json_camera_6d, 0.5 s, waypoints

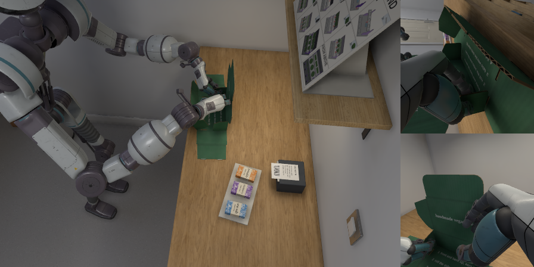R 62 -141 1545, 7 -11 99, 97 -24 -9, 36, tips 21 29 153, 30 86 155, 6 86 154. L 90 -218 1773, 77 41 49, 7 -82 57, 0, tips 19 -48 152, 33 -65 154, 7 -64 153. Base. Camera 2220, 0 -59 -81
{"right": {"position": [0.062, -0.141, 1.545], "rotation": [-0.246, -0.965, -0.088, 0.967, -0.238, -0.092], "gripper": 0.036, "thumb": [0.021, 0.029, 0.153], "index": [0.030, 0.086, 0.155], "middle": [0.006, 0.086, 0.154]}, "left": {"position": [0.090, -0.218, 1.773], "rotation": [-0.635, 0.407, 0.657, 0.070, -0.817, 0.573], "gripper": 0.000, "thumb": [0.019, -0.048, 0.152], "index": [0.033, -0.065, 0.154], "middle": [0.007, -0.064, 0.153]}, "base": [0.000, 0.000, 0.000]}

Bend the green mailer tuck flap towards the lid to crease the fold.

{"right": {"position": [0.094, -0.139, 1.442], "rotation": [-0.055, -0.904, -0.424, 0.998, -0.042, -0.039], "gripper": 0.037, "thumb": [0.021, 0.029, 0.153], "index": [0.030, 0.086, 0.155], "middle": [0.006, 0.085, 0.154]}, "left": {"position": [0.095, -0.209, 1.785], "rotation": [-0.654, 0.392, 0.647, 0.074, -0.819, 0.570], "gripper": 0.000, "thumb": [0.026, -0.080, 0.138], "index": [0.028, -0.045, 0.143], "middle": [0.007, -0.053, 0.148]}, "base": [0.000, 0.000, 0.000]}
